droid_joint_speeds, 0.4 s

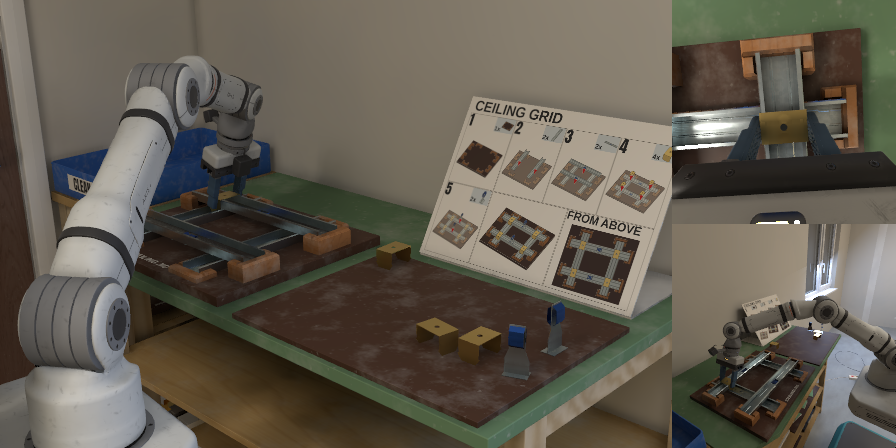R joints -40 52 56 18 62 -63, 593 522 901, -3 32 -95, 99 11 0, 51. Torso joints 407. Camera -336 -1066 1471, 57 75 -33, 79 -61 -3

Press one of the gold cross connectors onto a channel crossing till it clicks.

[0.00, -0.02, -0.02, -0.01, 0.03, 0.01, 0.63, 0.001]
